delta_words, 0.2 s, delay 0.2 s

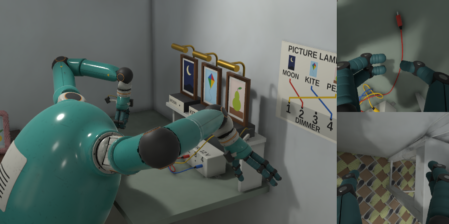R 260 628 1145, 56 83 -2, 53 -38 -76, 126, tips 0 -75 146, 12 74 147, -12 74 147. L -204 712 1767, -8 100 2, 22 0 97, 23, tips 0 21 129, 12 -19 131, -12 -19 130. Base. Camera 822, 0 34 94, 100 0 0

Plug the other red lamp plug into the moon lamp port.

R right 0t500500500 L left 33 down 29 away 29 ccw 17 tipleft 8 open 1t500500500i500500500 B500500500
